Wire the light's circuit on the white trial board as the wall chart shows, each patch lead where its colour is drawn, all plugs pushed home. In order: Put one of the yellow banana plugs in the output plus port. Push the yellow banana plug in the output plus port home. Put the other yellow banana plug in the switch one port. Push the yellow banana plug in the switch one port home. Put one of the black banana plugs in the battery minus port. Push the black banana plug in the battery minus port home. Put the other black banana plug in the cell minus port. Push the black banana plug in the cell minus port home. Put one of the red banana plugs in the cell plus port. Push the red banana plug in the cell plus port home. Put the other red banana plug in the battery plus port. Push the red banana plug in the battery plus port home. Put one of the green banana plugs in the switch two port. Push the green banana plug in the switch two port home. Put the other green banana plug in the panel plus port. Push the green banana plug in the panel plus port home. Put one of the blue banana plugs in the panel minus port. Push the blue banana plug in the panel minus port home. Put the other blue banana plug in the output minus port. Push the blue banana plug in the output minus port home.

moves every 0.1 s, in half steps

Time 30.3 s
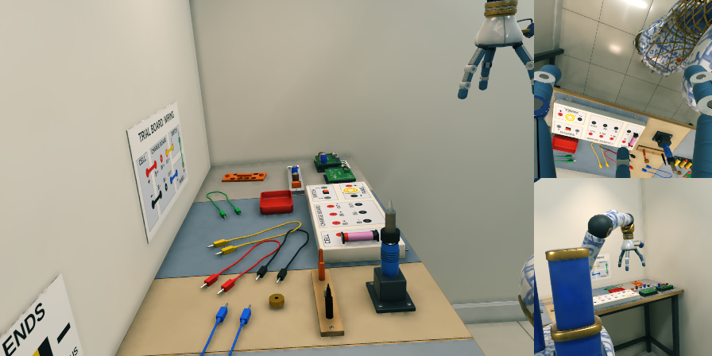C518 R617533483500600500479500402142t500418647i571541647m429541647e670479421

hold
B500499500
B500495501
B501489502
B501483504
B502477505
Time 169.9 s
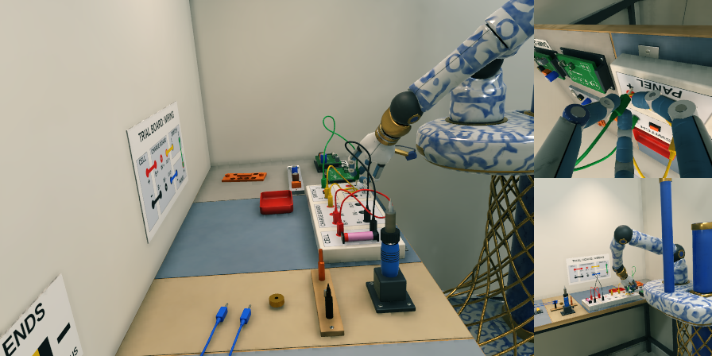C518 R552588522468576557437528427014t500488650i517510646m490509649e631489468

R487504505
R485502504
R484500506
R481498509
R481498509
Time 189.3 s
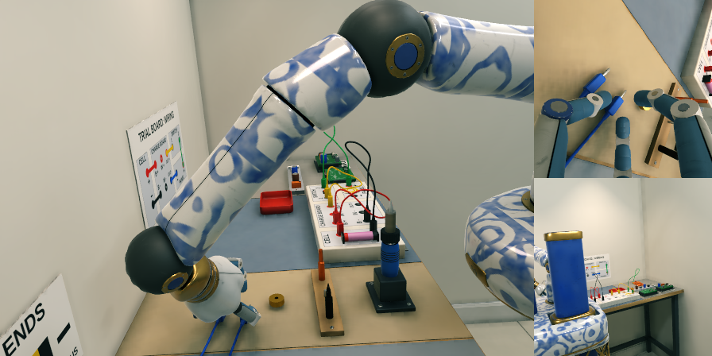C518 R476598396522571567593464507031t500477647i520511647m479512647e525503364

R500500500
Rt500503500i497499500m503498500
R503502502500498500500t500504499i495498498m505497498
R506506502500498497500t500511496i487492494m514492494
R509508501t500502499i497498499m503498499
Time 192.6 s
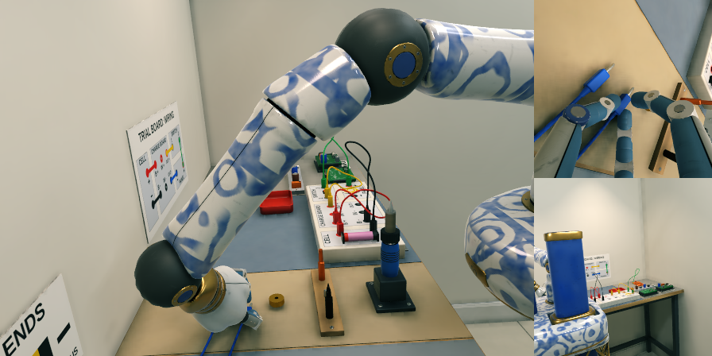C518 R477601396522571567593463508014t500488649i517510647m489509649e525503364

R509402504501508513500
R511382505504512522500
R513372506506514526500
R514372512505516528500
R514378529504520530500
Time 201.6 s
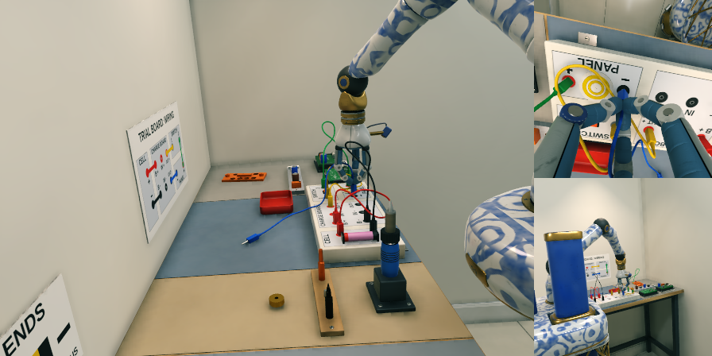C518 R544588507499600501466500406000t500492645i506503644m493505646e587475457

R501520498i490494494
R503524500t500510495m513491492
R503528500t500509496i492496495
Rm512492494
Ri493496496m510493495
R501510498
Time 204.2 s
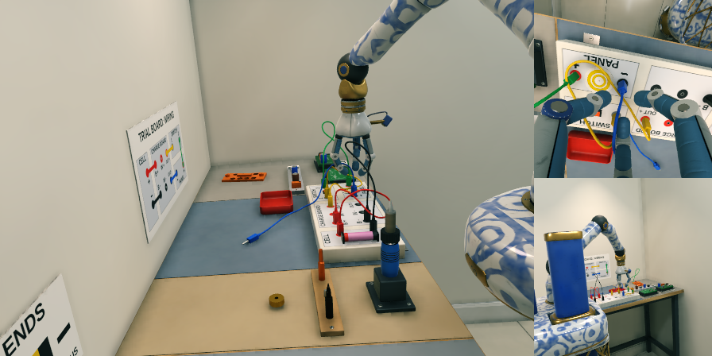C518 R544577506500600501465500406031t500476647i520512647m480512646e589470454

R498370499497504500500
R495368497496510502500
R484372491493522507500
R468380480491532513500
R444400465487542515500
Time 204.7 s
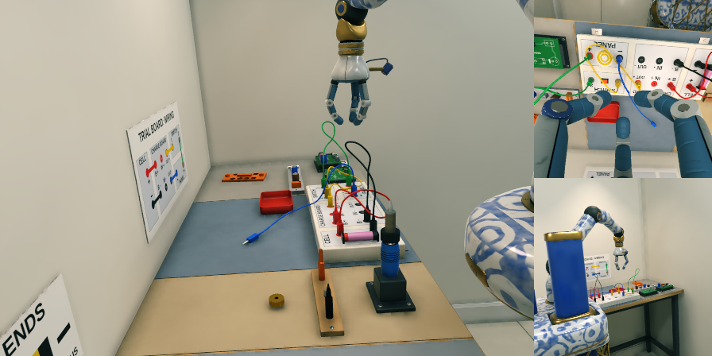C518 R541544504494600498453495412031t500476647i520512647m480512646e592458443

R421424452484546516500
R406456443481550516500
R401482440478552517500
R399500438475552514500
R399510438472554515500
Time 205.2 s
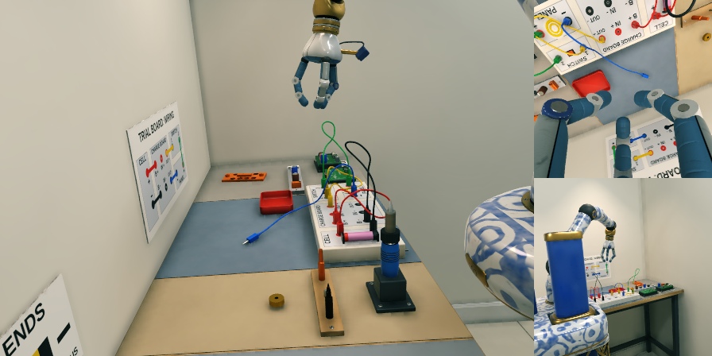C518 R517533490478597487421474444031t500476647i520512647m480512646e585456439

R398518440472554515500
R402526441471552514500
R406542443466552513500
R414558449465552512500
R428580456464548509500
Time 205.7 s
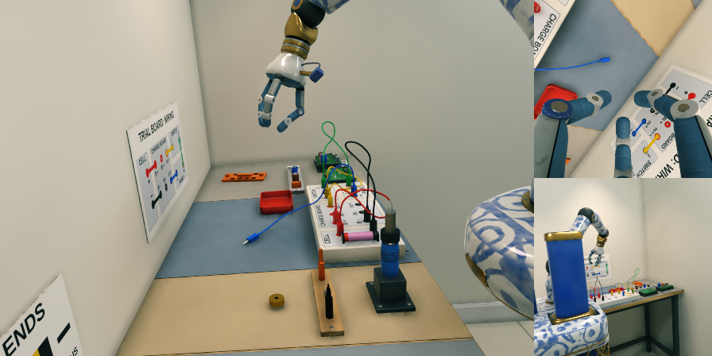C518 R492542474459588476410457495031t500476647i520512647m480512646e577460440

R444598465464546509500
R463616479463544508500
R481624489464542506500
R493630495465538505500
R500630500468534504500
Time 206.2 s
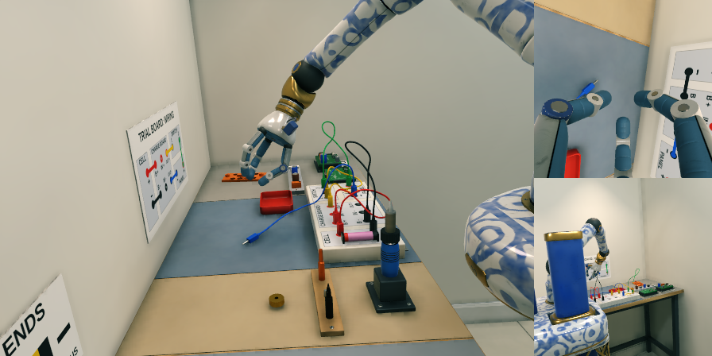C518 R482570468444577468419459543031t500476647i520512647m480512646e573476453

R503624502475526504500
R503614502483516503500
R503590500492508501500
R503564500
R502532501
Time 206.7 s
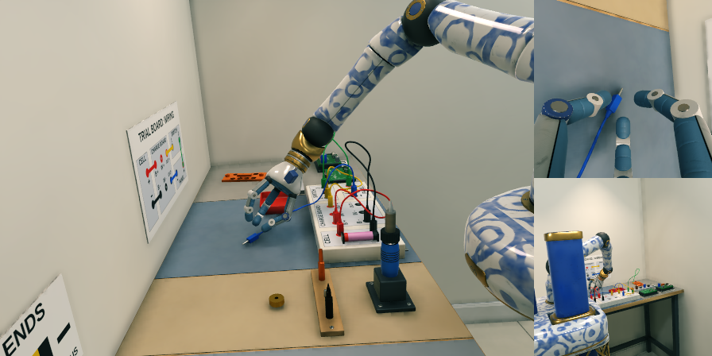C518 R482596468438571465427465559031t500476647i520512647m480512646e573496463

R500512500
hold
hold
Rt500504500i497498500m502499500
R496500502502494501500t500504499i496497499m504498499
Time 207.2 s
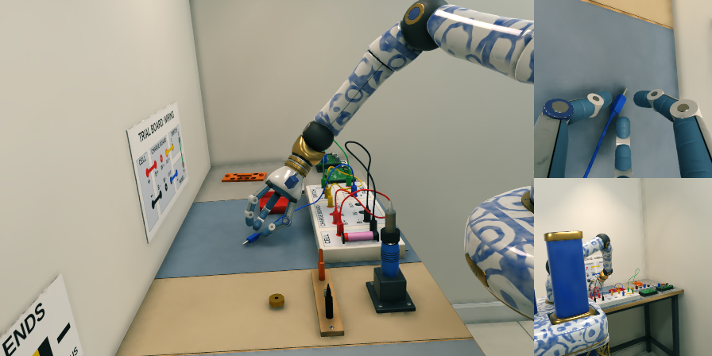C518 R482598469439571465427465558028t500478647i519511647m480511647e573497463

R490502503502490501500t500511495i487493494m512493494
R489504505502486501500t500502499i498499499m501499499
R489506502502486501500t500506498i493496497m507496497
R489506502502486501500t500496502i506503503m495502503
R490504503502488501500t500501500i499499500m501499500
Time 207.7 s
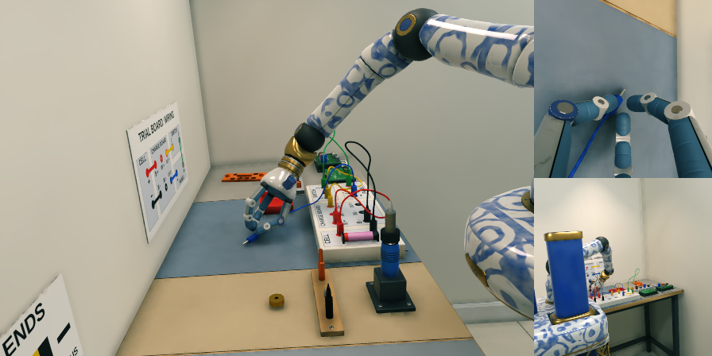C518 R479599469442571459420463548016t500483645i513508645m486508644e569501462

R494506501502492501500t500495502i506503503m495503503
R497510500m497502502
R500512500
R500512500
R500510500
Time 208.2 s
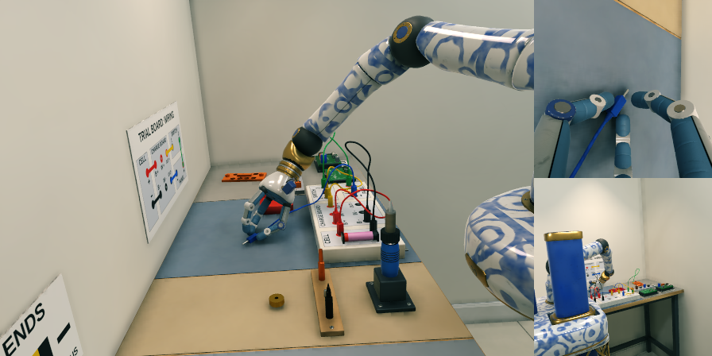C518 R479602469443571458420463546024t500480646i517510647m483510647e567504463

R500510500
R500510500
R500510500
R500498500
R499498502
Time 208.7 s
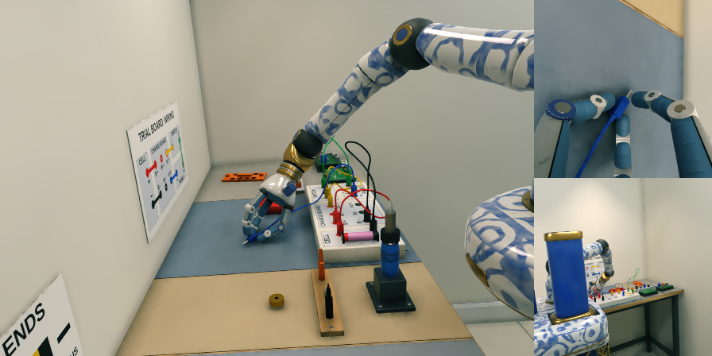C518 R479603469443571458420463546024t500480646i517510647m483510647e567505463

hold
hold
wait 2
Rt500506501m509495500
Rt500512502
Rt500511501
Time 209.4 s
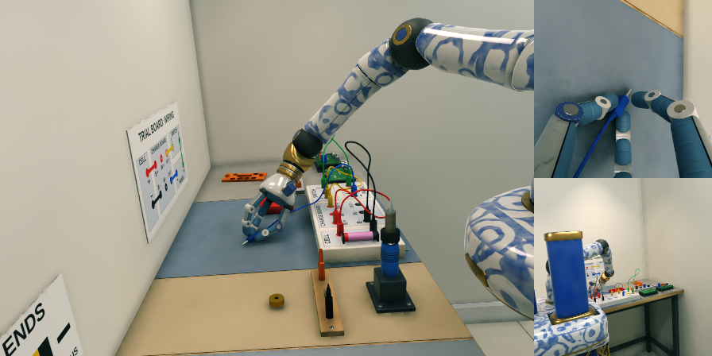C518 R479603469443571458420463546016t500486648i517510647m488508648e567505463

Rt500508500m505497499
Rm507493497
Rm510489495
Rm511487493
Rm510488494
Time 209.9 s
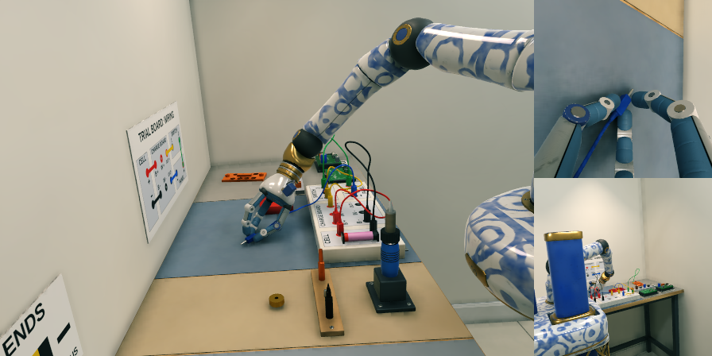C518 R479603469443571458420463546014t500487650i517510647m490508648e567505463

Rm508489494
R500500500t500507498
hold
hold
R503470500502498501500
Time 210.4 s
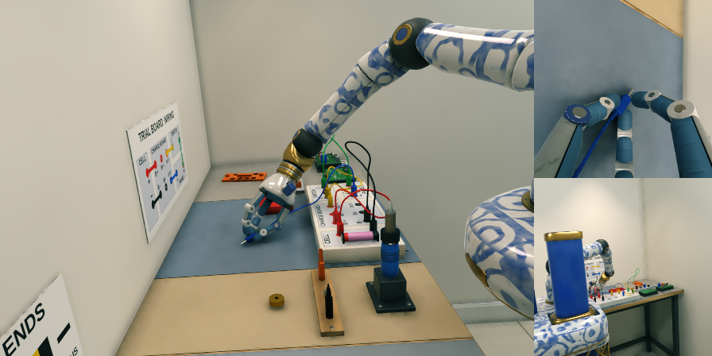C518 R479602469443571458420463546014t500487650i517510647m491508648e567505463

R504438501506496502500
R515408503521488508500
R524394505538478515500
R528388505549470517500
R530392506553466518500
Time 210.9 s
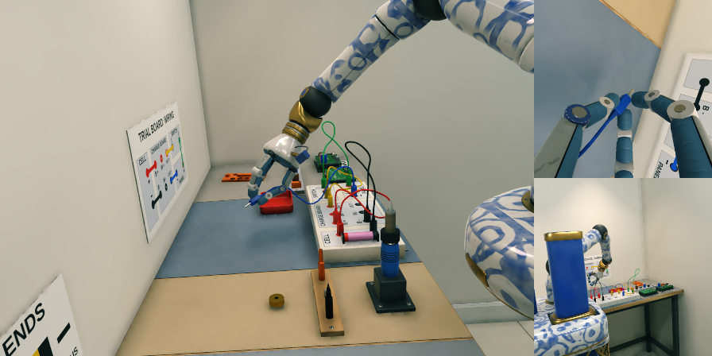C518 R484577471441575470419444518014t500487651i517510647m491508648e576483459

R531398505556462515500
R533402506558462512500
R537406507559460510500
R540412509559460507500
R550418513558458504500
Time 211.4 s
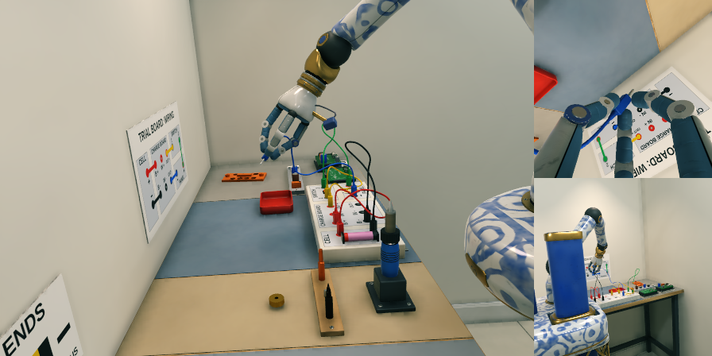C518 R494553474441580491429443459014t500487651i517510647m491508648e589461446

R557426516560458501500
R568436519560458498500
R575446522559460496500
R586460524559460493500
R592474526557460489500
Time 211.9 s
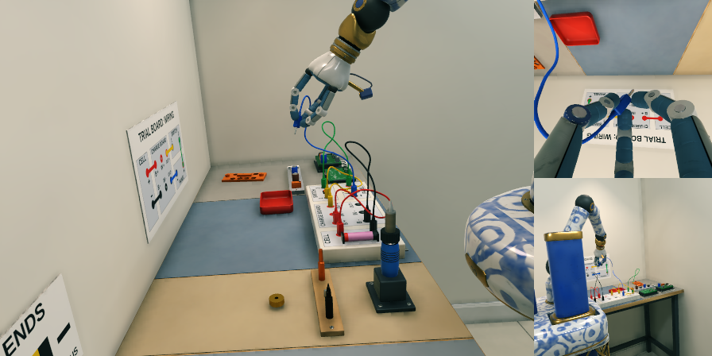C518 R513538480442581514452480414014t500487651i517510647m491508648e604447430

R597490529554460487500
R600504532553462484500
R603524531550464484500
R598546530543470484500
R584578527527482490500
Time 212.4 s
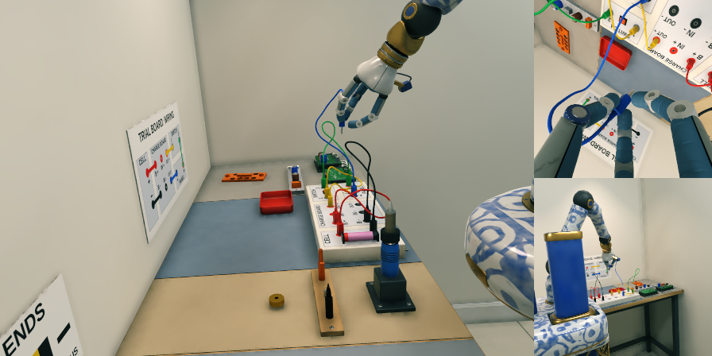C518 R539544488446578531482525405014t500487651i517510647m491508648e620446424

R564602521511492495500
R540620513
R521624508
R509620501
R503608500
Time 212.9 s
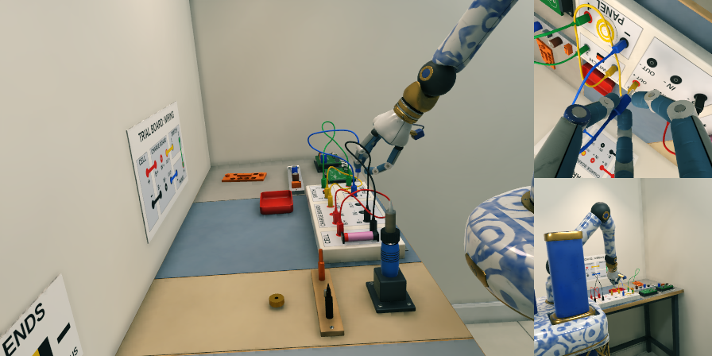C518 R547575490446578532484527405014t500487651i518510647m491508648e624459443

R501584498e460540553
R500558500e466528535
R498530499e480514518
R500510500e491504506
Re496498499
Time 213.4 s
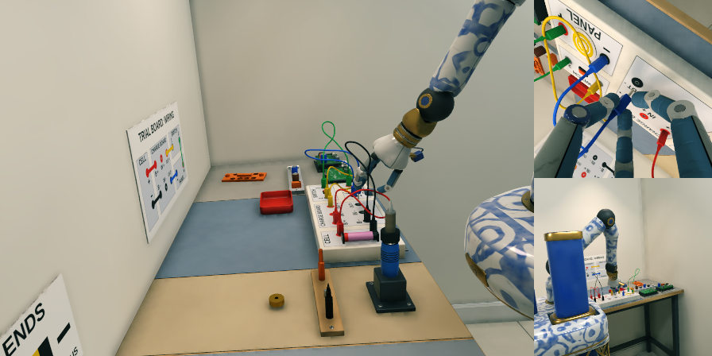C518 R547585490446578532484527405014t500487651i518510647m491508648e618467451

hold
hold
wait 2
R501500498
R503504500504500501500
R506506499508500503500
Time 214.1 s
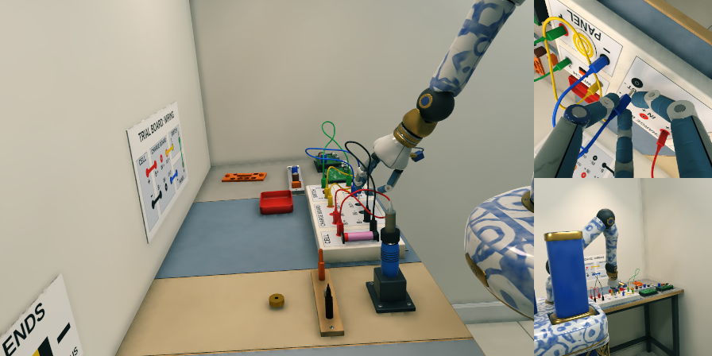C518 R547586490446578533484529406014t500487651i518510647m491508648e618467451

R507508497507500505500
R507510497507500505500
R503510500
R498510499e485504507
R496508499e484502506
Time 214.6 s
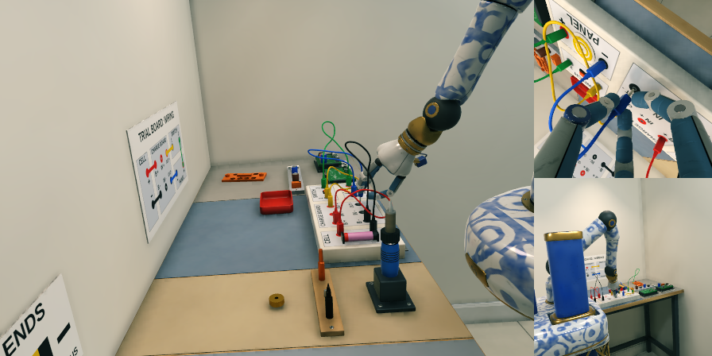C518 R548588490444575536483532407014t500487651i518510647m491508648e618469453

R494506501e488504504
R496506499e492506504
R496506499e492504504
R498506499497500493500e483496500
R500506500495500487500
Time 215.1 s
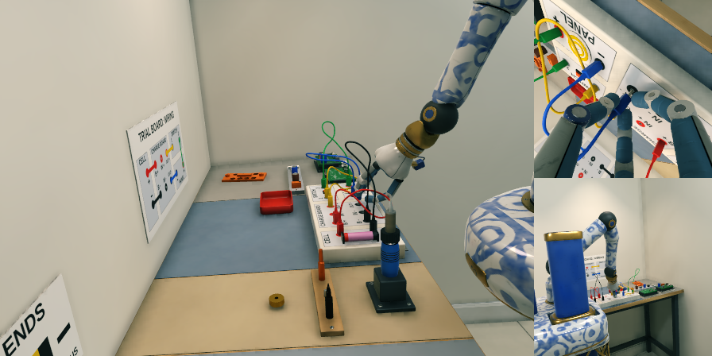C518 R547590490445576536483532407014t500487651i518510647m491508648e615469454

R499506502491500479500
R497506500488502472500
R496506502488502472500
R494506501488500475500
R499504502493500483500
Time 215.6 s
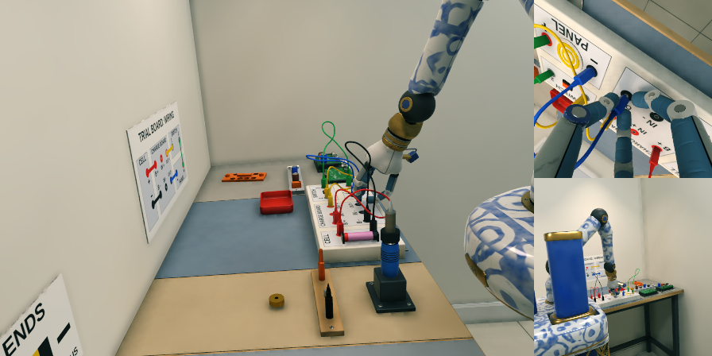C518 R547591490462588528489526404014t500486651i518510647m491507648e599463450

hold
hold
hold
R500500500494500491500t500507497m507492495
R499498502486500482500t500503499m503496498
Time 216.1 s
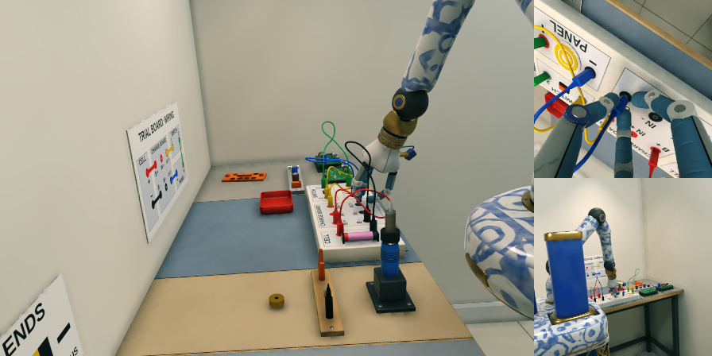C518 R547591490467591527491525404014t500486651i518510647m490507648e595462448

R495498504480500476500t500499500m499500500
R495496504478500472500i501501500
R494492505478500469500t500498500i502501500m499501500
R490488507478500469500i503502500m498501500
R488484506480500473500t500496499i504502500m497501499
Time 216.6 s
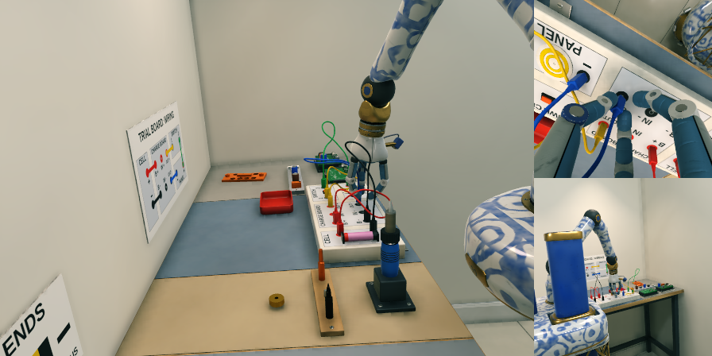C518 R546590491490599508495507400019t500484651i519511647m489509648e583463446

R488482506483500478500t500491497i508505500m492503499
R492486504t500492497m492503499
R495492504496500495500t500496497i504503500m494502499
R497494500t500500499i500500499
Rt500502499i498499500
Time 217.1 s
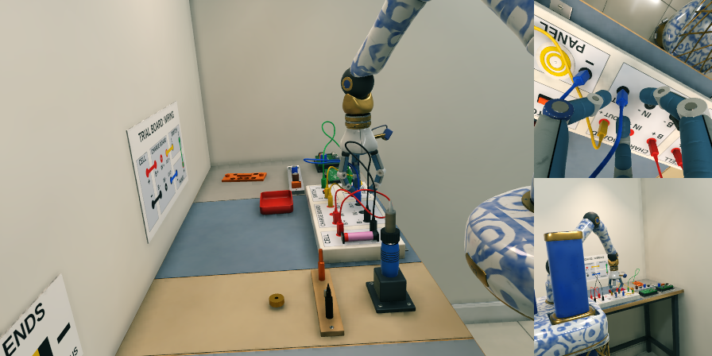C518 R544587492500600500495500400034t500476647i526515647m481511647e578465447

Ri497498500
Ri496498500
Rt500504499i498499500m502499500
Rt500506500i496497500m504498500
R500502500i496497500
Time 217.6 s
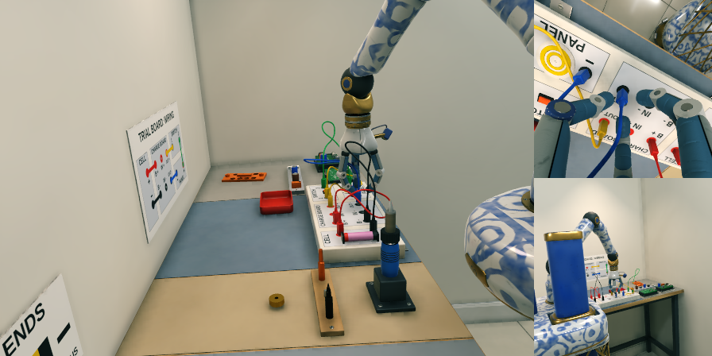C518 R544587492500600500495500400028t500481647i522513647m482511646e578465446

Rt500505500i496497500m504498500
R500500500t500506500i495498500m504498500
Rt500506500i495498500m504498500
Rt500505500i495498500m504497500
Ri495497500m504497500
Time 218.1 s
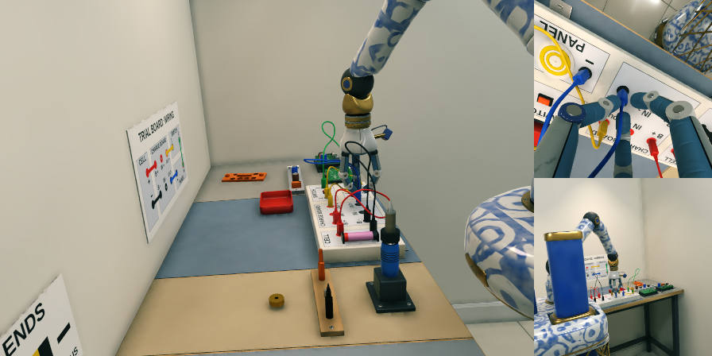C518 R544587492500600500495500400013t500489647i515509647m487508647e578465447

Ri496497500m504497500
Ri495497500
Rt500501499i499499499m501500499
Rt500505498i495497497m505497497
Rt500501500i498499500m501500500
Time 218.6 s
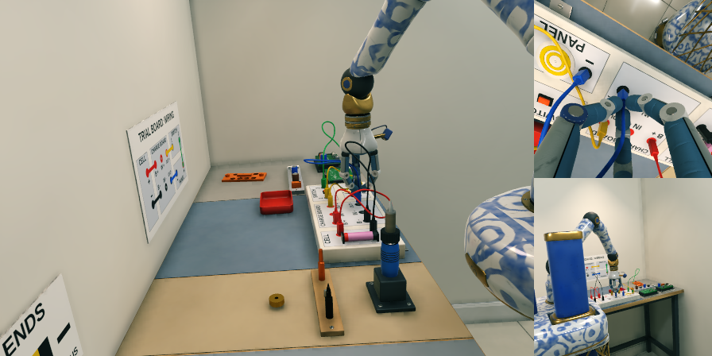C518 R544587492500600500495500400004t500491646i510506646m492505646e578465447

Ri499500500
Rt500504498i495497498m506496497
Rt500509495i490494494m511493493
Rt500508496i492495496m509495495
Rt500506497i495497497m507496496
R500500500t500505498i496497498m506497497
R500506500t500504498i497498498m505497497
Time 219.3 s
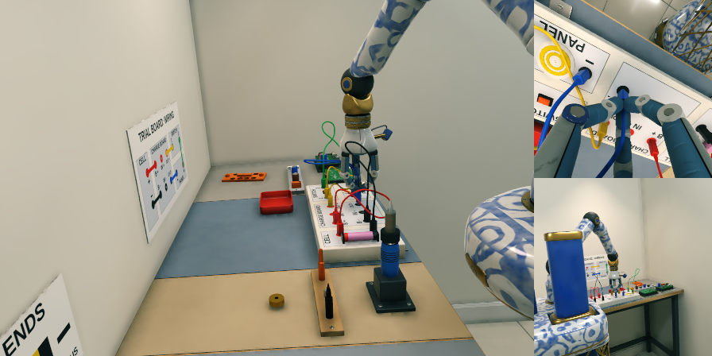C518 R544587492500600500495500400001t500492646i508505646m492505646e578465447

R500512500t500503498m504498498
R500516500t500503499i498499499m503498499
R500520500
R503524500t500505498i495497497m506496497
R503524500
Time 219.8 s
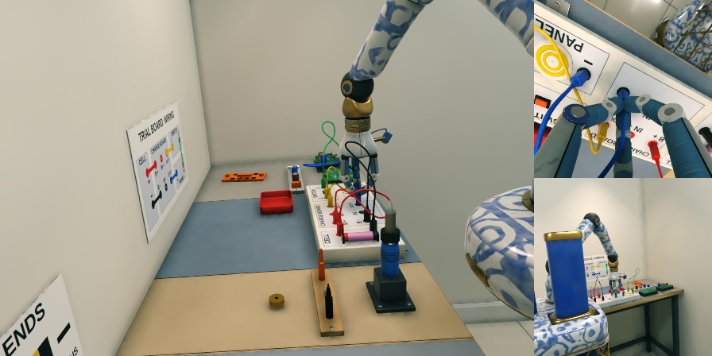C518 R544589492499600500495500400001t500493646i508504645m493505645e578467447

Rt500504498i496498498m505497498
R502520501t500505498i495497498m506496498
R502512501t500506497i492496497m508495497
R502504501t500507496i491496496m509494496
R503502500i492496496m509495496
Rt500506497i493497497m507496497
Rt500503499i497499499m503498499
